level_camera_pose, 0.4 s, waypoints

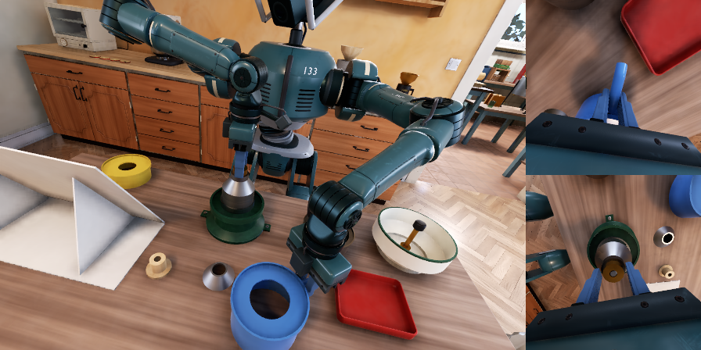R -15 298 484, 0 100 0, -8 0 -100, 44. L 137 426 269, 0 100 -1, 50 -1 -87, 16. Base. Camera 481, 7 54 84, 99 -13 0
R496574371500600500492500400044 L534606317500600499550499413016 B500500500

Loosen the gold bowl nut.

R496575371500600500492500400000 L534607317500600499550499413034
